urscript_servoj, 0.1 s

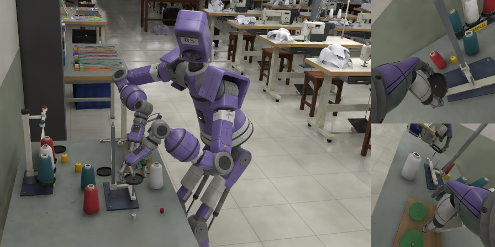R joints 90 54 -101 140 23 -59 60, 341 -65 78, 0 1 -100, 75 66 0, 78, tips 15 0 125, 24 93 125, 6 93 126, -10 40 66. L joints 45 30 -10 119 27 -93 19, 504 227 138, -1 1 -100, -100 7 1, 69, tips 15 -4 124, 23 -89 125, 7 -89 125, -10 -43 55. Torso joints 425. Base. Camera 1189 1596 985, -52 -77 -37, -84 53 6
servoj([1.5675, 0.9456, -1.7648, 2.4397, 0.3989, -1.0351, 1.0410]) # right
rq_move(48) # right
set_thumb([0.015, 0.000, 0.125]) # right
set_index([0.024, 0.093, 0.125]) # right
set_middle([0.006, 0.093, 0.126]) # right
set_ring([-0.010, 0.040, 0.066]) # right
servoj([0.7912, 0.5289, -0.1795, 2.0816, 0.4637, -1.6312, 0.3307]) # left
rq_move(71) # left
set_thumb([0.015, -0.004, 0.124]) # left
set_index([0.023, -0.089, 0.125]) # left
set_middle([0.007, -0.089, 0.125]) # left
set_ring([-0.010, -0.043, 0.055]) # left
set_torso([0.425])
set_base([0.000, 0.000, 0.0000])

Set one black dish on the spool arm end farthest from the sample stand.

set_ring([-0.010, 0.041, 0.065]) # right
servoj([0.7913, 0.5182, -0.2029, 2.0794, 0.4394, -1.6349, 0.3388]) # left
rq_move(110) # left
set_thumb([0.016, -0.020, 0.124]) # left
set_index([0.022, -0.081, 0.125]) # left
set_middle([0.007, -0.080, 0.124]) # left
set_base([0.000, 0.000, -0.0002])
